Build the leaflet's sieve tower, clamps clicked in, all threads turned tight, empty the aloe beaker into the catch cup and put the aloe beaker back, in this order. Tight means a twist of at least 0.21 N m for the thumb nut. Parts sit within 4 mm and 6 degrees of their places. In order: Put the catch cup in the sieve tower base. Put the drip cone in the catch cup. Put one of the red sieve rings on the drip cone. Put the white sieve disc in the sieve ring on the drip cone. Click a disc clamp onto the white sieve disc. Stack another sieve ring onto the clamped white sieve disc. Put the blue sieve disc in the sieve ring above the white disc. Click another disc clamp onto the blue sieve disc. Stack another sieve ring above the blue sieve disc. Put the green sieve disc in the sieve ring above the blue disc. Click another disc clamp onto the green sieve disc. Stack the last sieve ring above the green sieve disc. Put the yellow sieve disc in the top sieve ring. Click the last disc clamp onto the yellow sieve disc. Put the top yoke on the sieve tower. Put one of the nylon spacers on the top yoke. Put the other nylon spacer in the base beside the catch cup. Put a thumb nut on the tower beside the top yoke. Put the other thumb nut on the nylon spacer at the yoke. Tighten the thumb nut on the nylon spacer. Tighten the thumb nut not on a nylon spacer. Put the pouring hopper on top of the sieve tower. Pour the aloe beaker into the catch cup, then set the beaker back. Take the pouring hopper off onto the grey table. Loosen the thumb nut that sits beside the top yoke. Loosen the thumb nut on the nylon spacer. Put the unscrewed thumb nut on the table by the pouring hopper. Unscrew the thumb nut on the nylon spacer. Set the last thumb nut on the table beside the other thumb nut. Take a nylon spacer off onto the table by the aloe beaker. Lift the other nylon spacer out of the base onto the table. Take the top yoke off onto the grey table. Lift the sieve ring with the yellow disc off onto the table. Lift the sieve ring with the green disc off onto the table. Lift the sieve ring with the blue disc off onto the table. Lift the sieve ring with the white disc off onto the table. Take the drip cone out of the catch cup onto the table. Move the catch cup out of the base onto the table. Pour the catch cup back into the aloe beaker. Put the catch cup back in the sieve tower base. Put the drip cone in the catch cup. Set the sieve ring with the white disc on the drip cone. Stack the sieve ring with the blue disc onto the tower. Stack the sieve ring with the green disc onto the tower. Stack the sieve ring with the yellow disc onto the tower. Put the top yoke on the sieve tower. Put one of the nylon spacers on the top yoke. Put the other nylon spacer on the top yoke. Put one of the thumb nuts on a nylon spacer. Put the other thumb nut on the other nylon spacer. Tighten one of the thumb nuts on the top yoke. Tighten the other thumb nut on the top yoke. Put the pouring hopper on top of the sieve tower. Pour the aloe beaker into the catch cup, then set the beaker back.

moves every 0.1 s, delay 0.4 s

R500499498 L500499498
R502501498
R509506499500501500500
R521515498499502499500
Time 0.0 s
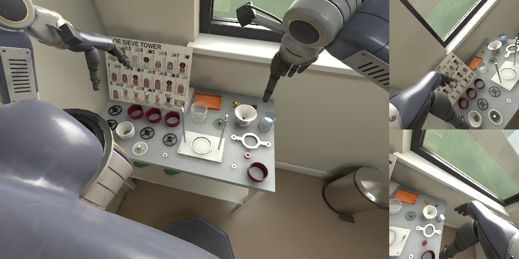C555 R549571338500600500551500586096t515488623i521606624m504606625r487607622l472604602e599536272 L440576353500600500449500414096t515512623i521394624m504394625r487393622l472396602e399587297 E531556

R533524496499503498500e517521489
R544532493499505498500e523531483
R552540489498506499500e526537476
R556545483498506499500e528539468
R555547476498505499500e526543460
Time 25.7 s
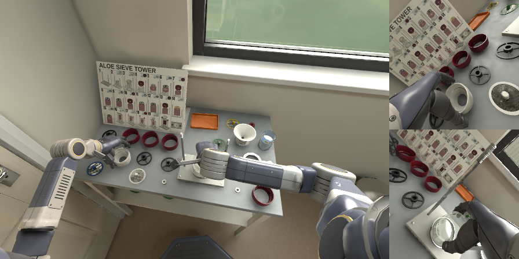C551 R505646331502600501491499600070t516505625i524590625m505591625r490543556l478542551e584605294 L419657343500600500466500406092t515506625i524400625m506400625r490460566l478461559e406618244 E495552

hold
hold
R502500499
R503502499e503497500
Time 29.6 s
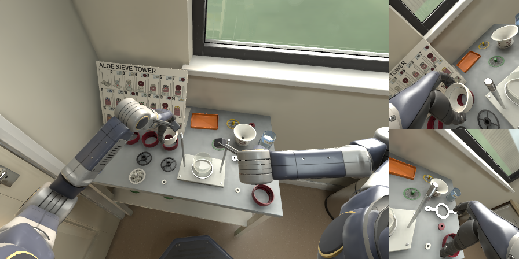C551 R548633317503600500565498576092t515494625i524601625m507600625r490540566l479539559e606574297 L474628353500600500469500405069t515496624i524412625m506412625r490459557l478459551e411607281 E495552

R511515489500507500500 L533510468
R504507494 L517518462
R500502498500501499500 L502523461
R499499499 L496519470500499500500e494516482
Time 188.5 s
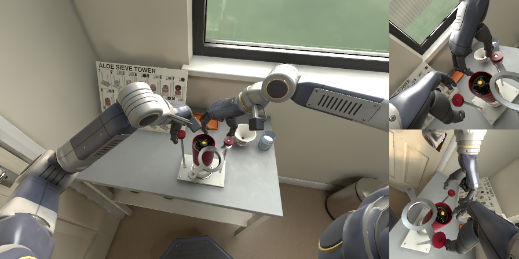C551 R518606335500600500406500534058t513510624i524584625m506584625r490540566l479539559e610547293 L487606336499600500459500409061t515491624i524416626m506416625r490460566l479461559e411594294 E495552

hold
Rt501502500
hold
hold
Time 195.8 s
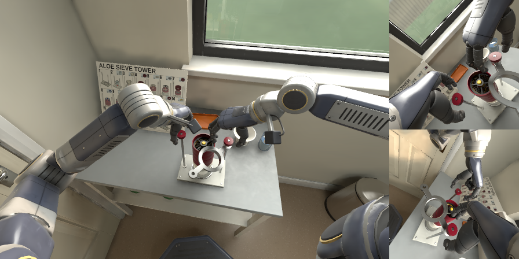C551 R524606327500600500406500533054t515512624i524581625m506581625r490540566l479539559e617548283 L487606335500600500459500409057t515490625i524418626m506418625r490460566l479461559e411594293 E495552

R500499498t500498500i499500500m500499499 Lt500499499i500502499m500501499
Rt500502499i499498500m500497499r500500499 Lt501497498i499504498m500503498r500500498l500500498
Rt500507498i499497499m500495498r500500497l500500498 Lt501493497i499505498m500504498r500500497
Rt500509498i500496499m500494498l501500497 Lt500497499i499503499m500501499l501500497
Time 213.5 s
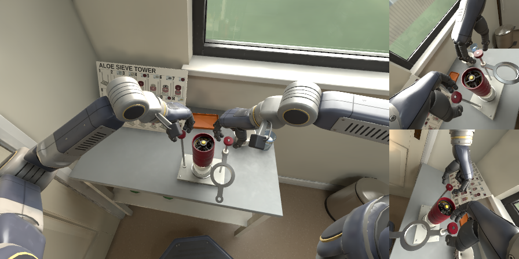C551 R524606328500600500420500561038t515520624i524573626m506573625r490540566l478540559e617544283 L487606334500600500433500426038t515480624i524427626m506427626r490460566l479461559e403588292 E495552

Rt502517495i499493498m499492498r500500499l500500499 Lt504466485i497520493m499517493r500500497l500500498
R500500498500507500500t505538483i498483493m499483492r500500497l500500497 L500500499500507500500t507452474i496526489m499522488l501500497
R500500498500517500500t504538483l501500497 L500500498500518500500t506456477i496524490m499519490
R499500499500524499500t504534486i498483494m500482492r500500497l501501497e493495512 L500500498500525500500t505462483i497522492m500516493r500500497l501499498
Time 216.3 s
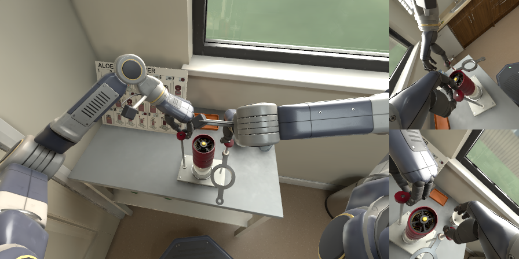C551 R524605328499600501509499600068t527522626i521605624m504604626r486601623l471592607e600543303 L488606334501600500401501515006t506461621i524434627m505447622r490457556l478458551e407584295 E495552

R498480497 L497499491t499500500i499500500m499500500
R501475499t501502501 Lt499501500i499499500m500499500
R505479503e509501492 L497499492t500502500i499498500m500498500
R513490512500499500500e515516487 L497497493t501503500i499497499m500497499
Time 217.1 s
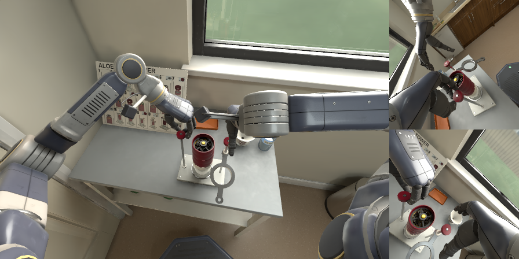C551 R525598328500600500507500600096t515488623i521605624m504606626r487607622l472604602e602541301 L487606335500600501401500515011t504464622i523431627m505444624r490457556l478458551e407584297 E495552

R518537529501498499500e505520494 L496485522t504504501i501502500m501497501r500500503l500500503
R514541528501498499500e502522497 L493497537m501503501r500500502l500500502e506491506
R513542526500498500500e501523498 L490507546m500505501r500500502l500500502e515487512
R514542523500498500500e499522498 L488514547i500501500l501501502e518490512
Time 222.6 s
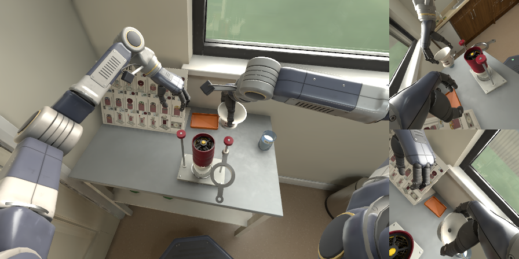C551 R524599352500600500494500600081t515496625i521590625m504593625r487595621l472590609e602548303 L479606366500600500401500516044t515482624i524423625m506424625r490460566l479461559e419572308 E495552

R476504474499499500500e475493514
R485504483
R493502491t498511501i500496500r501496501
hold
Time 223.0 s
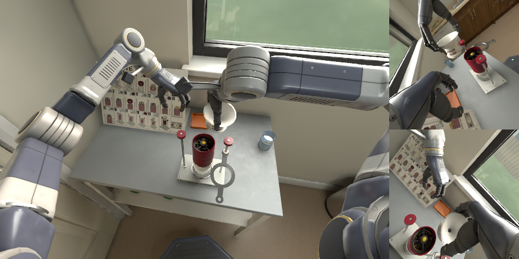C551 R511589338500600501491499600081t515496625i521590625m504593625r487595621l472590609e592540310 L479606366500600500401500516044t515482624i524423625m506424625r490460566l479461559e419572308 E495552

hold
Rm500499500
R500499499r501496500
hold
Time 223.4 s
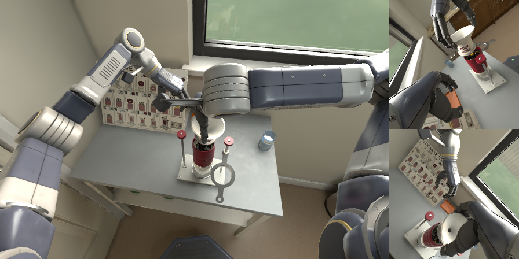C551 R504590330500600500490500600081t515496625i521590625m504593625r487595621l472590609e584538314 L479606366500600500401500516044t515482624i524423625m506424625r490460566l479461559e420572308 E495552

hold
R499502499498500497500
R497504500495500495500
R496505501493500495500
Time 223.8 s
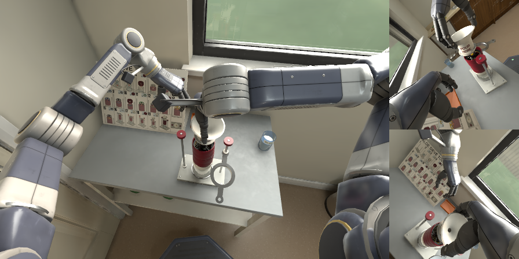C551 R504590330500600500490500600081t515496624i522590625m504593625r487595622l472590609e584538314 L479606366500600500401500516044t515482624i524423625m506424625r490460566l479461559e419572308 E495552

R497505500493500495500t500511502
R498508499
R500510498
R500510498
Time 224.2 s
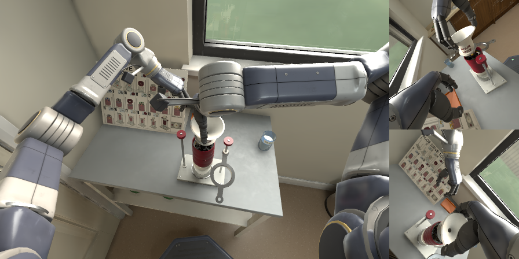C551 R503591331504600496490504599080t515496624i522590625m504593625r487595621l472590609e582538315 L479606366500600500401500516044t515482624i524423625m506424625r490460566l479461559e419572308 E495552

R500508499
R500504499r500495501
hold
Ri499497501
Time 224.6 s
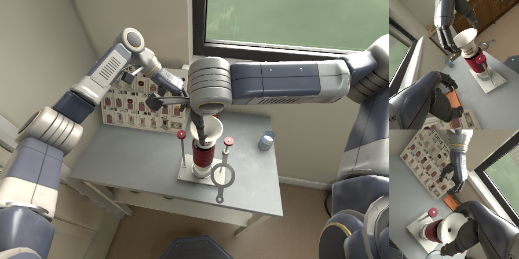C551 R503595330509599490491511599080t515496625i522590625m504593625r487595621l472590609e579539317 L479606366500600500401500516044t515482624i524423625m506424625r490460566l479461559e420572307 E495552

Rr501496501
Rt500508501r501497500
Rt500503500i500498500r500499500
R500499499t500499500i500500499m500501500r500501500l500501500
Rt500498500i500502499m500503500r500502500l500502499
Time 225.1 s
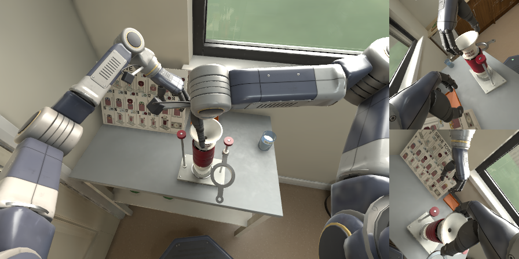C551 R503597331508599490491511599081t515496625i521591625m504593625r487595622l472590609e579541317 L479606366500600500401500516044t515482624i524423625m506424625r490460566l479461559e420572308 E495552

R500498499t500497500i500503500m500504500r500504500l500504499
R500496499t500497499i500505500m500505500r500504500l500505498
R500494499t500496499i500514499m500511500r500508500l500510496
R500489499t500496499r500508500l500511495e501492498
R500484499i500508499l500509495
R500485498
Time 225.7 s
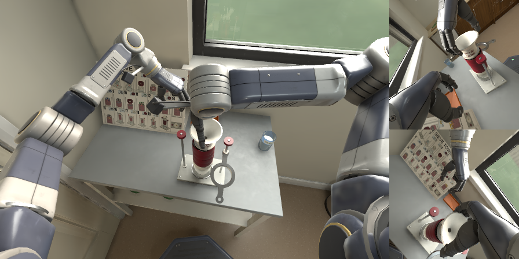C551 R503597331508599490491511599086t515493624i521592625m504595625r487597622l472590609e579540317 L479606366500600500401500516044t515482624i524423625m506424625r490460566l479461559e420572308 E495552

R500489498r501501500
R500494499l499503498
hold
hold
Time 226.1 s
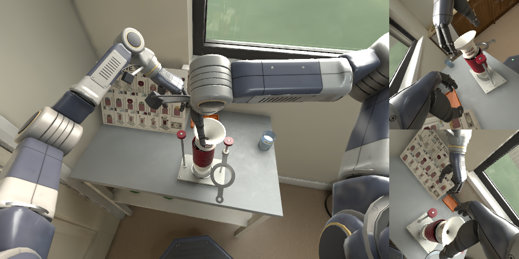C551 R503592331508599490491511599096t515488623i521606624m504606626r487606622l472602604e579537317 L479606366500600500401500516044t515482624i524423625m506424625r490460566l479461559e420572308 E495552

hold
hold
hold
R501500498
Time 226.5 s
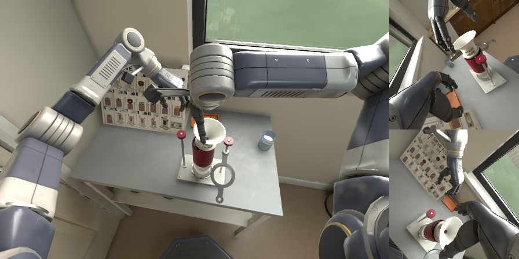C551 R503589331508599490491511599096t515488623i521606624m504606625r488607622l473601604e579536316 L479606366500600500401500516044t515482624i524423625m506424625r490460566l479461559e420572308 E495552

hold
R500500499
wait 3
Rr500491501l499502499
Ri501500500m501500500r500461496l501482505
Ri502500500m502500500r501436470l505451496
Rr502445450l507438470
Rr502472453l505459452
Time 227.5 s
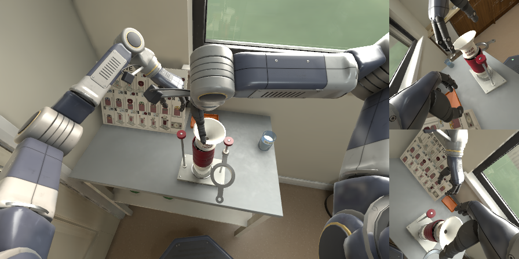C551 R503590331508599490491511599096t515488623i521606624m504606625r488607622l473601604e580537316 L479606366500600500401500516044t515482624i524423625m506424625r490460566l479461559e420572308 E495552

Rr500496473l501486461
Rr501500490l501500484
Rr500500495l500501495
R504499501t500501501i500496502
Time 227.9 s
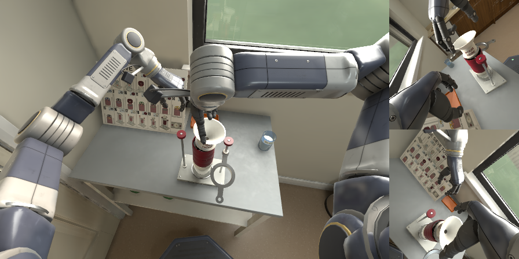C551 R503590331508599490491511599096t515488623i523606624m506606625r489541585l478543590e580537316 L479606366500600500401500516044t515482624i524423625m506424625r490460566l479461559e420572308 E495552

R511499505t500506501i500493502m500497500r500500497l500500497
R522499510500501504500t500502501i500496502m500499500r500500499
R534499517501503509500t500502501i501500500m500497500e548514475
R544501521503504513500i500502500
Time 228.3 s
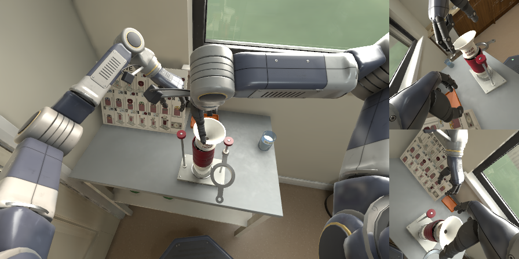C551 R503589331508599490491511599096t515488623i523606624m506606625r490540567l479539561e580537316 L479606366500600500401500516044t515482624i524423625m506424625r490460566l479461559e420572308 E495552

R549506522503505514500
R549513520503505515500e550541450
R548520519503505515500e542544445
R546525517503505515500e531546444
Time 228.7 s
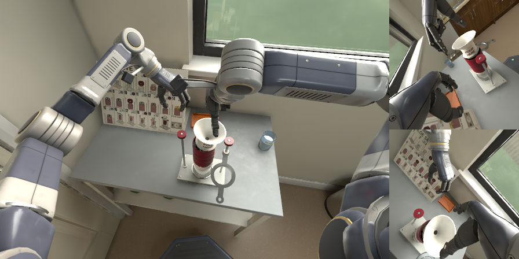C551 R514589337499600491493509599096t515491624i524602626m506604625r490540566l479539559e592540310 L479606366500600500401500516044t515482624i524423625m506424625r490460566l479461559e420572307 E495552

R545529514503505515500e521546444
R544532512503506515500
R544533511502506515500
R542533510502505514500
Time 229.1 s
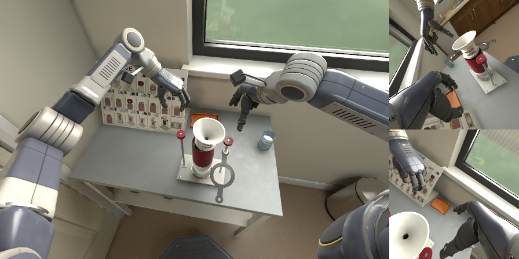C551 R534596346476597495498505600096t515491624i523601626m506603625r490540566l479539559e614557289 L479606366500600500401500516044t515482624i524423625m506424625r490460566l479461559e419572308 E495552

R541533508503505513500e492534463
R539532507503505513500e489530470
R537531506503505513500e486529478
R536531505502504512500
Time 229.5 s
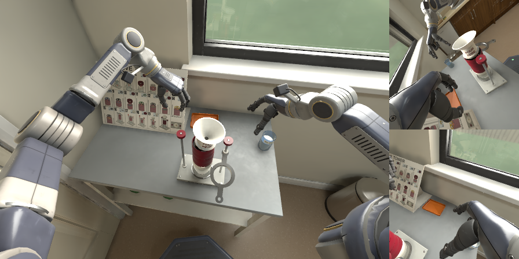C551 R552610353454589501506502600096t515491624i523601626m506603625r490540566l479539559e620577265 L479606366500600500401500516044t515482624i524423625m506424625r490460566l479461559e419572308 E495552

R537531504502504511500
R537531504502503508500
R536531505
R530527504
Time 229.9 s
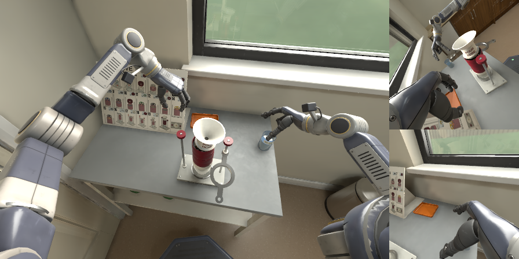C551 R569624357437577508513500599096t515491624i523601626m506603625r490540566l479539559e616591251 L479606366500600500401500516044t515482624i524423625m506424625r490460566l479461559e419572308 E495552

R521519502
R511510501
R504503500
Re503497502
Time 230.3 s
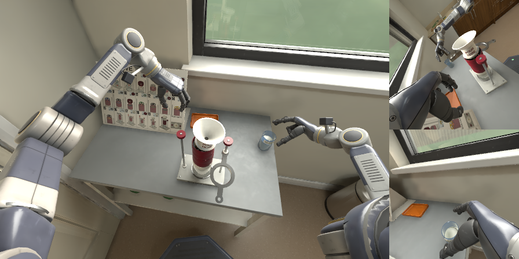C551 R585638359430571511516500599096t515491624i523601626m506603625r490540566l479539559e609601249 L479606366500600500401500516044t515482624i524423625m506424625r490460566l479461559e419572308 E495552

hold
hold
hold
hold
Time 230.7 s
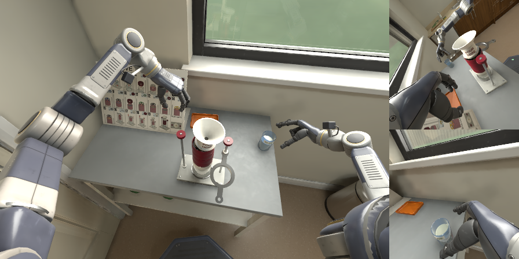C551 R589642360430571511516500599096t515491624i523601626m506603625r490540566l479539559e608603252 L479606366500600500401500516044t515482624i524423625m506424625r490460566l479461559e419572308 E495552

hold
R498498499
hold
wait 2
R492505500
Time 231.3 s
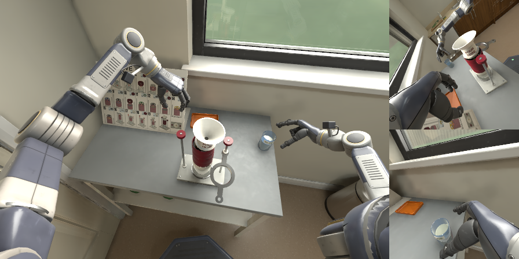C551 R589642360431571511516500599096t515491624i523601626m506603625r490540566l479539559e608602251 L479606366500600500401500516044t515482624i524423625m506424625r490460566l479461559e419572308 E495552

R485513502
R480517503
R479518502
R482516502500500500500
R486512501
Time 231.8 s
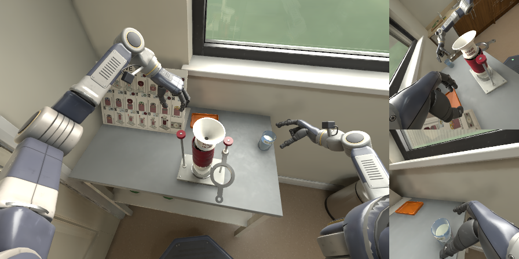C551 R588643360431571512516500599096t515491624i523601626m506603625r490540566l479539559e608603252 L479606366500600500401500516044t515482624i524423625m506424625r490460566l479461559e419572308 E495552

R492506500
hold
R499499499
hold
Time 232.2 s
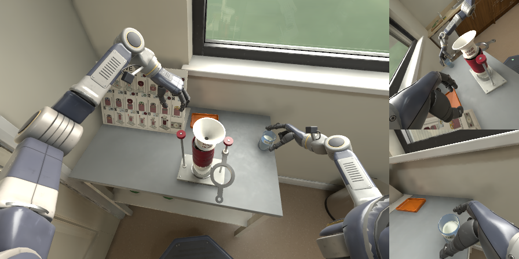C551 R580650362430571511516500599096t515491624i523601626m506603625r490540566l479539559e604607253 L479606366500600500401500516044t515482624i524423625m506424625r490460566l479461559e419572308 E495552

Rt500504501i500499500m500496500
Rt500512501i500491500m500488500
R499500499t500512500
Rt500509500m500488500
Rt500507499i501494499m500488500
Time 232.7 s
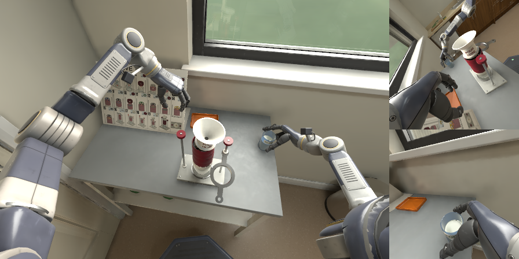C551 R578652362430571511516500599095t515491624i523601626m506603625r490540566l479539559e603608253 L479606366500600500401500516044t515482624i524423625m506424625r490460566l479461559e419572308 E495552

Rt500510500i501492500m500488500
Rt500510500i500491500m500489500
Rt500510500i500490500m501495500
Rt500502500i500491500m501500500
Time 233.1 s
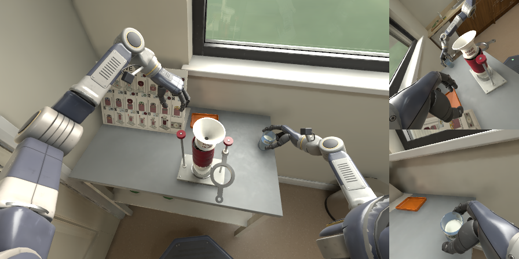C551 R578652362431571511516500599071t515504625i523592626m506589625r490540566l479539559e603608253 L479606366500600500401500516044t515482624i524423625m506424625r490460566l479461559e419572308 E495552

Rt500503499i500501499m500497499
Rt501512498i499499499m500491497r500501498l500501498
Rt501522496i499495499m499487496r500500497l501500497
R499496499t501523496i499492499m500486497l501501497
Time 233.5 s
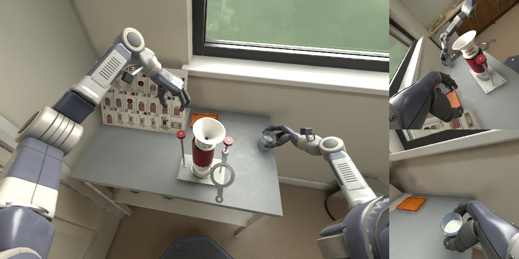C551 R578652362430571511516500599052t515513625i524580626m506579626r490540566l479539559e603608253 L479606366500600500401500516044t515482624i524423625m506424625r490460566l479461559e419572308 E495552

R498484499501497500500t501526495i499489499m499482496r500500497l501501497e507492502
R495470499503494499500m500481496r500500497e511487503
R485460498505489499500l500500498e511487505
R475456497507485499500t501526494r500500497l500500498e509489508
